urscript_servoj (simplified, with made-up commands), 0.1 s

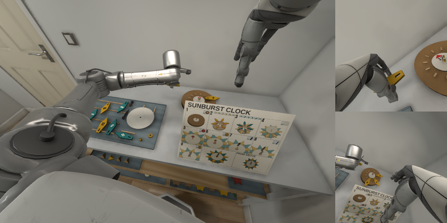R joints 117 48 -65 112 -89 98 -90, 449 2 1325, 0 0 -100, 100 0 0, 104, tips 9 -10 133, 25 112 135, 7 113 135, -11 113 131. L joints 53 53 -55 106 37 -87 75, 708 282 1006, -3 7 -100, -95 -30 0, 16, tips 16 -28 122, 18 -73 123, 7 -48 70, -11 -46 62. Torso joints 784. Base. Head 26 49. Camera 126 36 1479, 59 29 -76, 44 -90 0
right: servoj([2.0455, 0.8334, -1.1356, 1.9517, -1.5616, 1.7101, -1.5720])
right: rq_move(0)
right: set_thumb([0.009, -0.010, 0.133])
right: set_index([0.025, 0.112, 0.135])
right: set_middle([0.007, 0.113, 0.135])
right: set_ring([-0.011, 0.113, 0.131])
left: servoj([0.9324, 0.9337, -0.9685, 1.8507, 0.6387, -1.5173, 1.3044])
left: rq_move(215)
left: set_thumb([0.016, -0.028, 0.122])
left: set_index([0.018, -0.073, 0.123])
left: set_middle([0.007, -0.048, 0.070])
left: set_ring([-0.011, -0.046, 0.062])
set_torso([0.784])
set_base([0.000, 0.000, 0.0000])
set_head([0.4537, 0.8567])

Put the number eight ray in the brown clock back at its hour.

right: servoj([2.0472, 0.8327, -1.1346, 1.9501, -1.5602, 1.7107, -1.5720])
left: servoj([0.9784, 0.7502, -1.0514, 1.7448, 0.5539, -1.6804, 1.5206])
left: rq_move(252)
left: set_thumb([0.016, -0.033, 0.121])
left: set_index([0.018, -0.068, 0.122])
set_torso([0.783])
set_base([0.000, 0.000, 0.0003])
